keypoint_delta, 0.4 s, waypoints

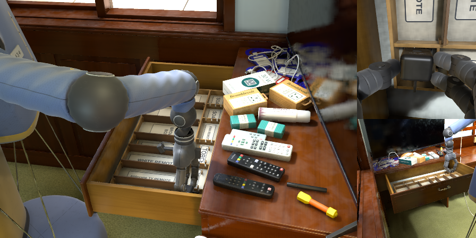R -46 1076 1051, -3 99 -13, 29 13 95, 41, tips 0 -32 177, 15 31 178, -15 31 178. Base. Camera 1823, -4 61 79, 100 7 0

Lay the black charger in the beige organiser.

R500507500505502514496498485t500507498i500494499m500495499 B500500500
